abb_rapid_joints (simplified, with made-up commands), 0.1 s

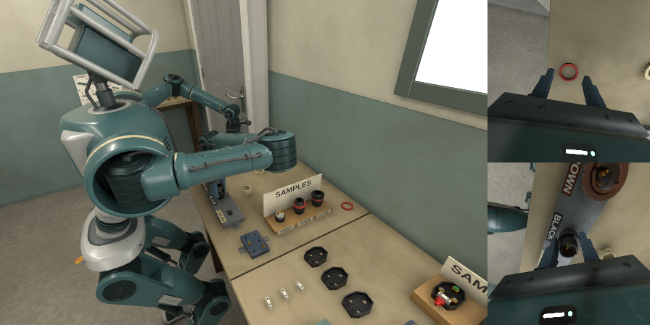R joints 91 13 -105 122 -97 77 163, 278 -1 52, 0 -1 -100, 81 59 0, 39. L joints 100 50 -120 100 -88 67 -135, 463 265 33, 0 0 -100, -5 -100 0, 54. Torso joints 337. Base. Camera 103 -684 598, 33 79 -53, 90 -43 -8
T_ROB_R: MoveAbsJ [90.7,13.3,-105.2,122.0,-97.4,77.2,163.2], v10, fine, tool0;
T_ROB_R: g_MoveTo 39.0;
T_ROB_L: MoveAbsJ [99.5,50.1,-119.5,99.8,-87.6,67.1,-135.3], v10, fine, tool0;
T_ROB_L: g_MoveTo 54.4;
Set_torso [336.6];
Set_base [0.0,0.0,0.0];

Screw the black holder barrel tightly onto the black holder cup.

T_ROB_R: g_MoveTo 54.0;
Set_base [-0.2,0.0,0.0];
